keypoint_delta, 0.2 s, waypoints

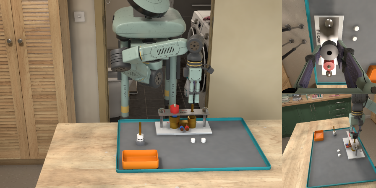R 230 715 1690, 0 100 0, 3 0 -100, 37. Base. Camera 879, 0 38 92, 100 0 0

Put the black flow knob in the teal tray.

R514497482501500464499500536 B500500500
